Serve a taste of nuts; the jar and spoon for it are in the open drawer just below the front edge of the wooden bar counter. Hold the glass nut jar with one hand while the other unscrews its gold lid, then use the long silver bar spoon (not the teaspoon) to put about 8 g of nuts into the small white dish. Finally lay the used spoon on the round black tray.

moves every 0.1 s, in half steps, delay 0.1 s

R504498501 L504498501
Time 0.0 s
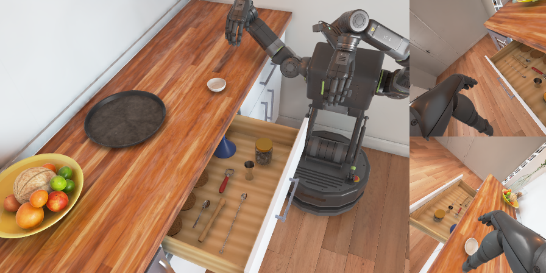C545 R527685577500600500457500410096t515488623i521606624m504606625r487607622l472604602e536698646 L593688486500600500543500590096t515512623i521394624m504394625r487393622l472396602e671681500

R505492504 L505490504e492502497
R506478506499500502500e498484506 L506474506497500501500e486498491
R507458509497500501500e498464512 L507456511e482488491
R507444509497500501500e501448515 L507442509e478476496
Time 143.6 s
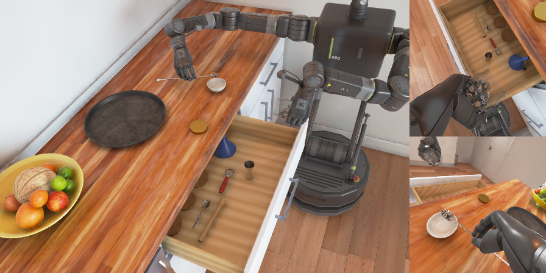C545 R471731579524597499502499400000t515540624i521555625m504553625r487550622l472551610e518702647 L570734514503575566532437571051t514484623i521414624m504422627r487417621l470413610e654704495

R494498511
hold
hold
R503496503t500517494i499488495m501495498r501497499
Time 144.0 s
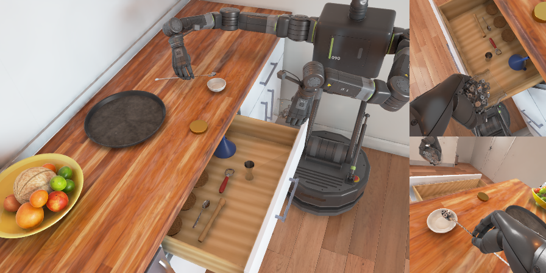C545 R470732581524597499502499400000t515540624i521555625m504553625r487550622l472551610e518701646 L570734513503575566532437571051t514484623i521414624m504422627r487417621l470413610e654704495

hold
hold
hold
hold
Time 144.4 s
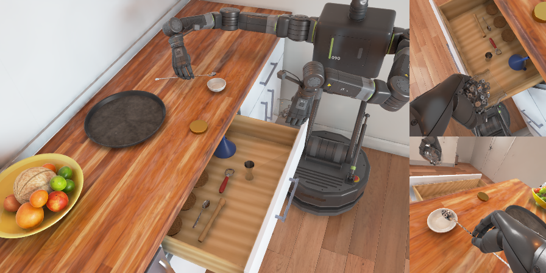C545 R470732581524597499502499400000t515540624i521555625m505552625r487549622l472551610e518701646 L570734513503575566532437571051t514484623i521414624m504422627r487417621l470413610e654704495

hold
hold
hold
hold
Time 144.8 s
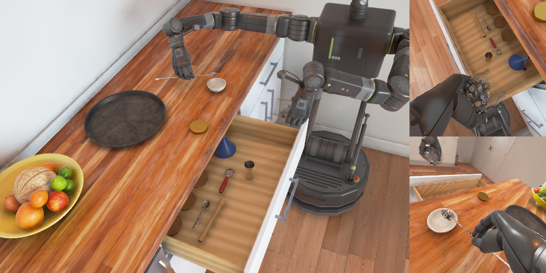C545 R470732581524597499502499400000t515540625i521555625m505552625r487549622l472551610e518701646 L570734513503575566532437571051t514484623i521414624m504422627r487417621l470413610e654704495

hold
hold
hold
hold
hold
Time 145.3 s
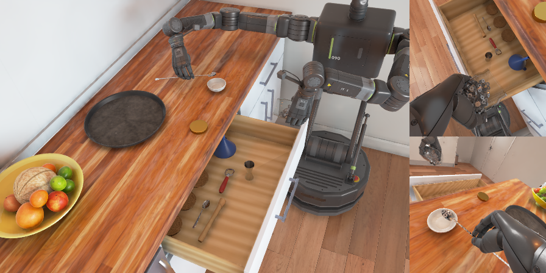C545 R470732581524597499502499400000t515540625i521555625m505552625r487549622l472551610e518701646 L570734514503575566532437571051t514484623i521414624m504422627r487417621l470413610e654704495

hold
hold
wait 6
Rt500518493m500496498
hold
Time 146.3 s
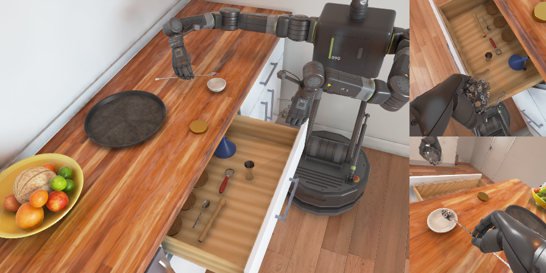C545 R470732581524597499502499400000t515540625i521555625m505552625r487549622l472551610e518701646 L570734514503575566532437571051t514484623i521414624m504422627r487417621l470413610e654704495

hold
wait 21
Rt501518492
hold
hold
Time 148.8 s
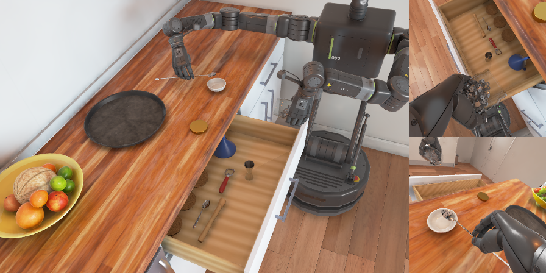C545 R470732581524597499502499400000t516540624i521555625m504552625r487549622l472551610e518701646 L570734514503575566532437571051t514484623i521414624m504422627r487417621l470413610e654704495

hold
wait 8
R504498501499500504500
R506502502499500508500
R510508503498500514500
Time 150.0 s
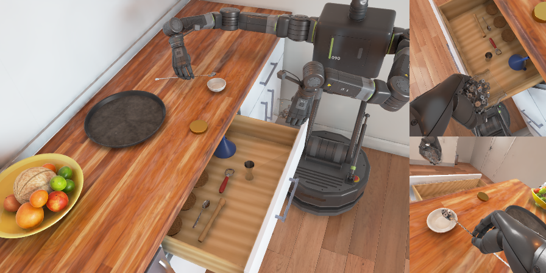C545 R470732581523597499502499400000t516540624i521555625m504552625r487549622l472551610e518702647 L570734513503575566532437571051t514484623i521414624m504422627r487417621l470413610e654704495

R511512504498500520500
R513508504496500526500
R514500502496500530500
R514490502498500533500
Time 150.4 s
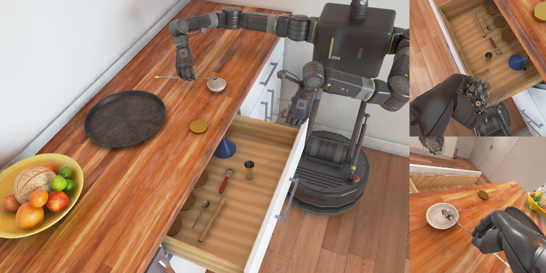C545 R471734581509600497502497400000t516540624i521555625m504552625r487549622l472551610e521704653 L570734514503575566532437571051t514484623i521414624m504422627r487417621l470413610e654704495

R515484501498498533500
R515480501500498534500
R517478499500498534500
R519478500500498534500
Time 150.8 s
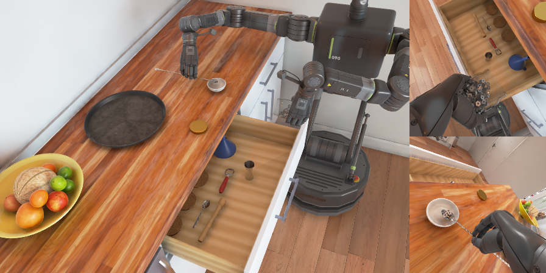C545 R472732581486599497504497400000t516540624i521555625m504552625r487549622l472551610e525706660 L570734514503575566532437571051t514484623i521414624m504422627r487417621l470413610e653704495

R519478500502498534500
R521478499502498534500
R524478497503498535500
R526478498503498535500e517512520
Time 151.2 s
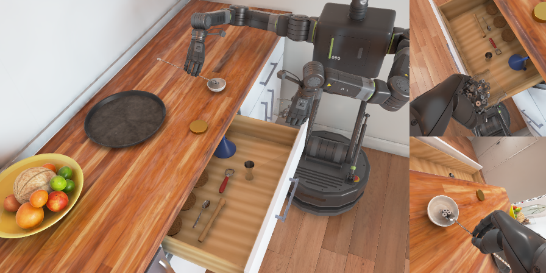C545 R475728581463593497506499400000t516540624i521555625m504552625r487549622l472551610e529708665 L570734514503575566532437571051t514484623i521414624m504422627r487417621l470413610e653704495

R524478497503498535500e515512518
R521480499504498533500e515510518
R520482498503500528500e513506517
R517486499501500521500e511504512
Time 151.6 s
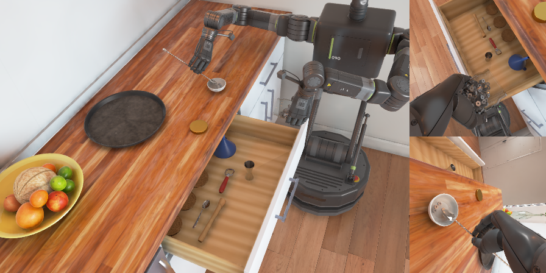C545 R478724580443582499507504400000t516540624i521555625m504552625r487549622l472551610e533709669 L570733514503575566532437571051t514484623i521414624m504422627r487417621l470413610e653704495

R513490500502500513500e506504506
hold
R504496501
R502492501
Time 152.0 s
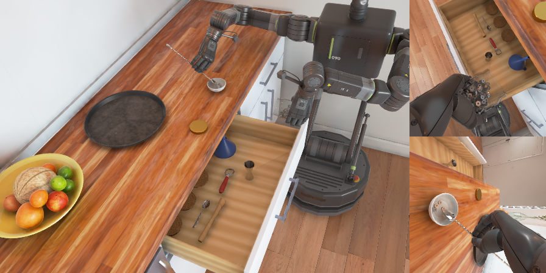C545 R479723580436577500506505400000t516540624i521555625m504552625r487549622l472551610e534710670 L570734514503575566532437571051t514484623i521414624m504422627r487417621l470413610e653704495

R499488502
R497482503499500502500
R494478504
R492474504t500517493m500495497
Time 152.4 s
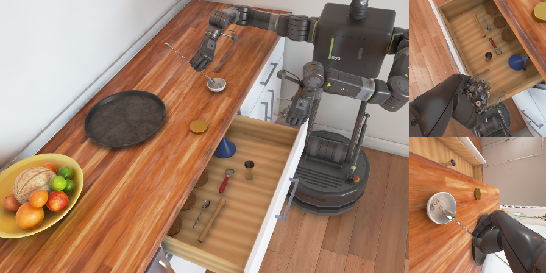C545 R478721580436577500506505400000t516540624i521555625m504552625r487549622l472551610e534710670 L570734514503575566532437571051t514484623i521414624m504422627r487417621l470413610e653704495

R493476502
R496480501
R497486501
hold
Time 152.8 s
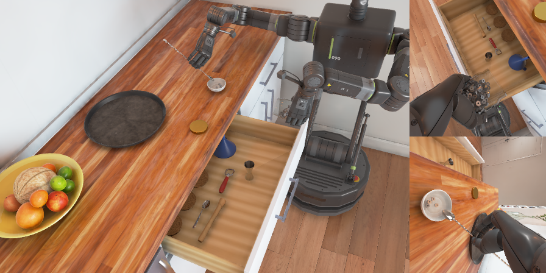C545 R476717581436577500506505400000t516540624i521555625m504552624r487549622l472551610e532709668 L570734513503575566532437571051t514484623i521414624m504422627r487417621l470413610e653704495

R501494503
hold
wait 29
Rt499517494m500496499r501497498
hold
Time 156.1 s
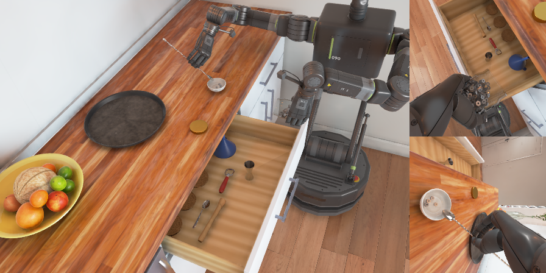C545 R476717581436577500506505400000t516540624i521555625m504552624r487549622l472551610e532709668 L570734514503575566532437571051t514484623i521414624m504422627r487417621l470413610e653704495

hold
hold
Rt500518493m500496498r500498499
hold
hold
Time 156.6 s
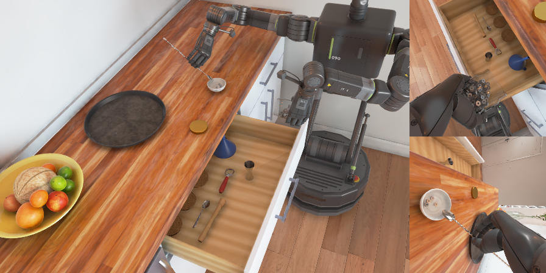C545 R476717581436577500506505400000t515539624i521555625m503552625r488549621l472551610e532709668 L570734514503575566532437571051t514484623i521414624m504422627r487417621l470413610e653704495

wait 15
Rt499518493i499488495m501496497r501499500
hold
hold
hold
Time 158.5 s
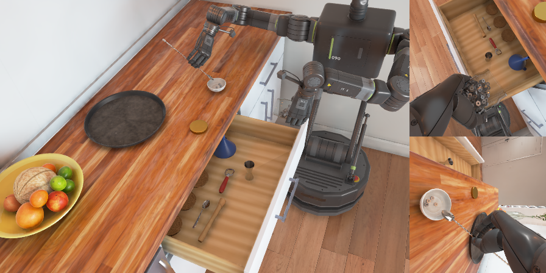C545 R476717581436577500506505400000t515539624i521554625m504552624r488550622l472551610e532709668 L570734514503575566532437571051t514484623i521414624m504422627r487417621l470413610e653704495

hold
hold
hold
hold
hold
hold
hold
hold
hold
hold
hold
hold
hold
Rt501518493
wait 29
Rt501519493m500496499
hold
hold
hold
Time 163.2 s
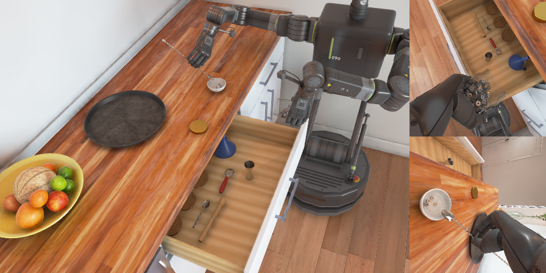C545 R476717581436577500506505400000t516540625i521555625m503552625r488550622l472551610e532709668 L570734514503575566532437571051t514484623i521414624m504422627r487417621l470413610e653704495

hold
hold
hold
hold
hold
hold
hold
hold
hold
hold
hold
Rm501495497
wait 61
R501492498498500499500t500519492i499489496m500496498r500498499
R494488494496504499500
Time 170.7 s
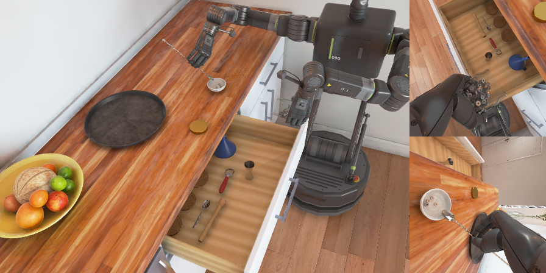C545 R476717581436577500506505400000t516540625i521555625m504552625r488550622l472551610e532709668 L570734514503575566532437571051t514484623i521414624m504422627r487417621l470413610e653704495

R476486477489510496500 L502494501501500504500
R456490461481518494500 L499496502501500511500
R436500445474528489500 L493498502504500520500
R422510435468534488500 L488500505507502530500
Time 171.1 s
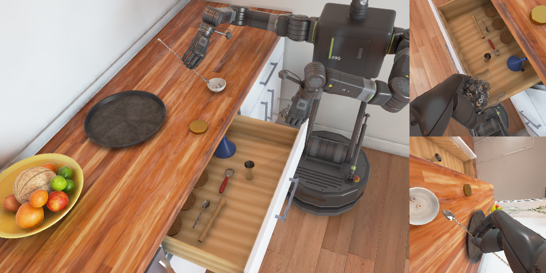C545 R469715575439579498497496400000t516540624i521555626m504553625r488550622l472551610e529707665 L569734514499575566535438570051t514484623i521414624m504422627r487417621l470413610e654706494

R414514428464536488500 L485502506509502537500
R412514427464536488500i498487494m501495497 L485502506510500541500
R411514425464536488500 L485502508511500544500
R411514425464538488500 L485502508511500544500
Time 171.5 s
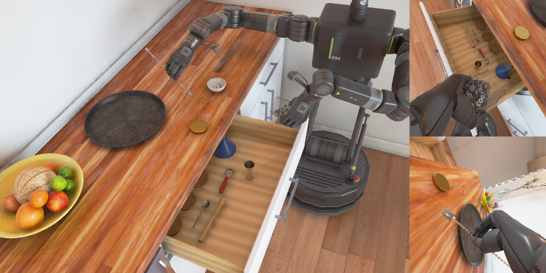C545 R452719561446584494472475407000t516540624i520555625m504552625r488550622l472551610e522704654 L565735515482568572551444566051t514484623i521414624m504422627r487417621l470413610e661714492

R411516425464538488500i500489495m500496498 L485504508512500542500
R412516427462538488500 L483504507512500542500
R412516427462536488500e471484402 L483506507512500542500
R412514427463536490500e477484389 L483506507509498543500
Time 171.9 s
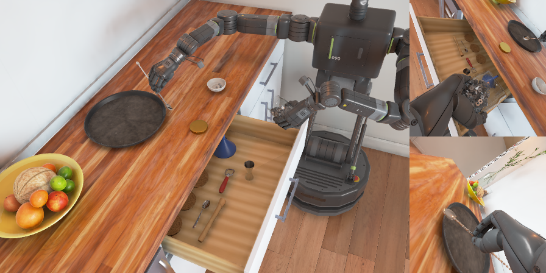C545 R434723546451586486448459426000t516541624i519555625m504553624r488549622l472551610e515701638 L561737516465553577565455561051t514484623i521414624m504422627r487417621l470413610e668728492

R414512428465536491500 L483504507509498543500
R419518432466536489500 L482504509511500544500
R436526445471530491500 L481506506512500542500
R452536461478522495500 L480506508512500542500e503560537
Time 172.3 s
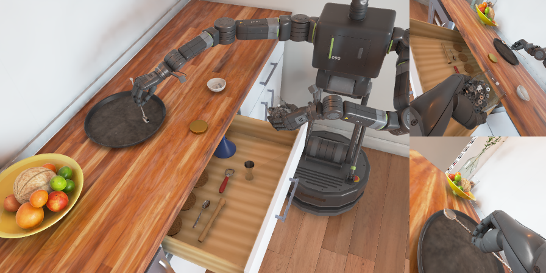C545 R418727531454586477429449451000t516541624i519555625m504553624r488549622l472551610e511699615 L556738518451535580576471559051t514484623i521414624m504422627r487417621l470413610e672742497

R475544479488514498500 L480506510510500541500e497558543
R492546493 L482504511510500541500e490558551
R500534500 L482504509510500539500e481556557
R503520503 L483504507510500535500e478548556
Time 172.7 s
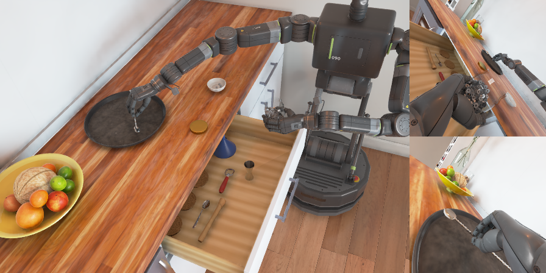C545 R412736527454585475424448461000t516541624i519555625m504553624r488549622l472551610e512703601 L551740519445514582582489557051t514484623i521414624m504422627r487417621l470413610e673754506

R506508502 L488502505506500527500e477534545
L493500502503498518500e484520530
L499496502
Rt499518493
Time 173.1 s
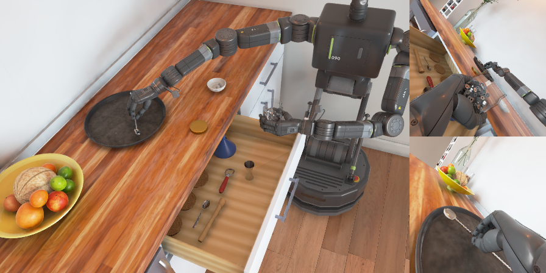C545 R412738527454585475425448461000t516541624i519555625m504553624r488549622l472551610e512704601 L548741520443500582582500557051t514484623i521414624m504423627r487417621l470413610e669762515

hold
R506496502
R506496502498500499500
hold
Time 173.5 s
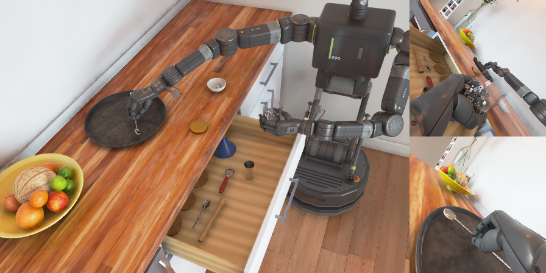C545 R412738527454585475425448461000t515540624i519555625m504553624r488549622l472551610e512704600 L548741520443500582582500557051t514484623i521414624m504423627r487417621l470413610e669762516

hold
hold
hold
hold
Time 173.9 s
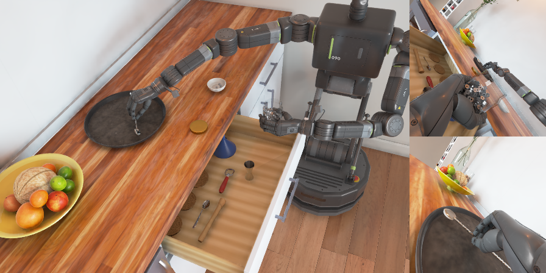C545 R412738527454585474424448461000t515540624i519555625m504553624r488549622l472551610e512704601 L548741520443500582582500557051t514484623i521414624m504423627r487417621l470413610e669762516

R508494502
hold
hold
R508496502
hold
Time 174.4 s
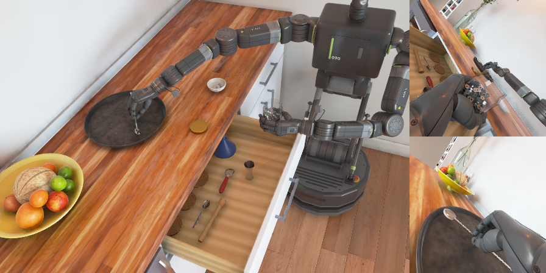C545 R412738527454585474424448461000t515540624i519555625m504553624r488549622l472551610e512704601 L548741520443500582582500557051t514484623i521414624m504423627r487417621l470413610e669762516

hold
R506498502
R504502501
R504506499
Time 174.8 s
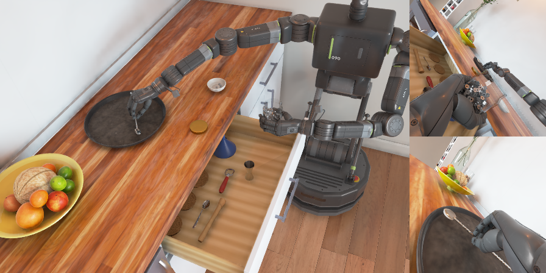C545 R412738527454585474424448461000t515540624i519555625m504553624r488549622l472551610e512704601 L548741520443500582582500557051t514484623i521414624m504423627r487417621l470413610e669762516

R504512499
R504514501
R504514501
R506508502
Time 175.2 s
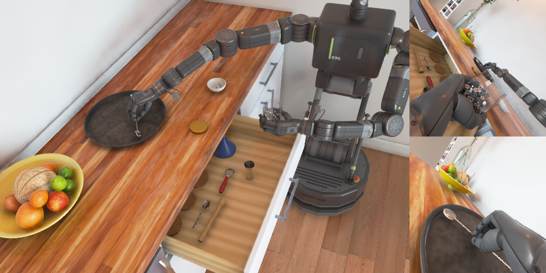C545 R412741527454585474424448461000t515540624i519555625m504553624r488549622l472551610e512706600 L548741520443500582582500557051t514484623i521414624m504423627r487417621l470413610e669762516

R506504502t499514495i501491497m500496499r500499500
Rt500505498i500497499m500499499r500499500
Rt500499500i499500500m500501500r500501500l500501500
Rt500499500i499501500l500502500
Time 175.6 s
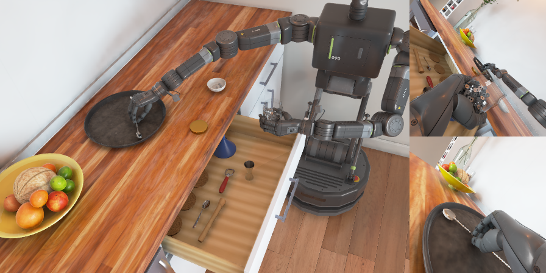C545 R412743527454585474424448461000t515540624i520556625m504553625r488550622l472551610e513706599 L548741520443500582582500557051t514484623i521414624m504423627r487417621l470413610e669762516

Rt500499500i500502500m500502500r500502500l500503500
Rt500498500i500502500m500503500r500503500l500503500
Rt500493500i500506500m500506500r500507500l500506500
Rt500492500i501505500m500506500r500509499l502507499
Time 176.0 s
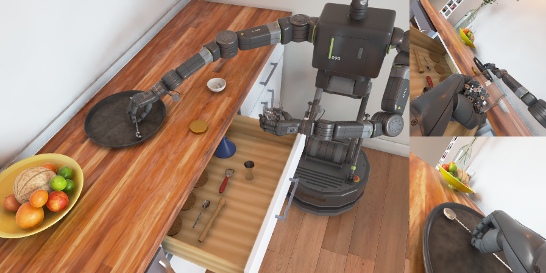C545 R412743527454585474424448461003t515538624i519558625m504555625r488552622l472554609e513706599 L548741520443500582582500557051t514484623i521414624m504423627r487417621l470413610e669762516

Rt500492500i501502500r500508500l500506500
Rt499493500l500506500
R506498502t499493501i501499500
hold
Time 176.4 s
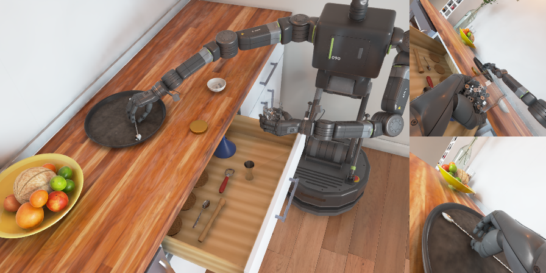C545 R412743527454585474424447461013t515534623i520562625m504561625r488561622l473562609e513706599 L549741520443500582582500557051t514484623i521414624m504423627r487417621l470413610e669762516

Rt499494502
Rt500494502
Rt500494502
hold
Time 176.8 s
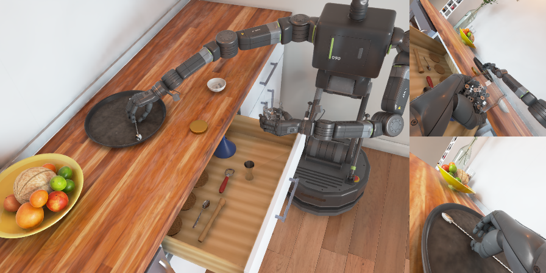C545 R412743527454585474424447461014t515533624i521562625m504561625r488562622l473564609e513706599 L549741520443500582582500557051t514484623i521414624m504423627r487417621l470413610e669762516

hold
Rt500493501
R504500501
R504494501
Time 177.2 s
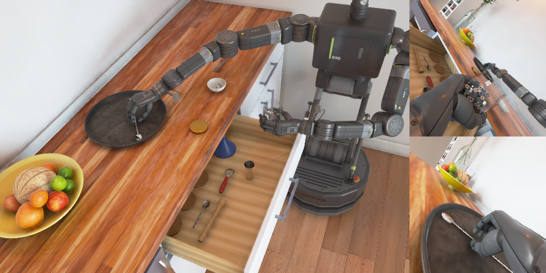C545 R412743527454585474424447461014t515532624i521562625m504561625r488562622l473564609e513706599 L549741520443500582582500557051t514484623i521414624m504423627r487417621l470413610e669762516

R504486501
R506468502t500494502
R510448503t500492501i500505500m500505501r500505500l500505500
R525432502503496499500t500493499i500510500m500511500r500511500l500510500
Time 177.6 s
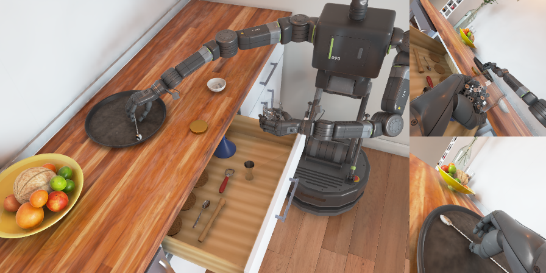C545 R412740526454585474424448461021t515526625i521562625m504562625r488562622l473565609e513705600 L548741520443500582582500557051t514484623i521414624m504423627r487417621l470413610e669762516

R542430499505492497500t500491499i500515500m500515500r500511500l500513500
R571438496506488494500t500488499i500517500m500517500r500513500l500515500e495466555
R594450495509484492500t500485500i500517500m500517500r500515500l500514500
R611460494511482491500t500483500i500517500m500517500r500518500l500514498
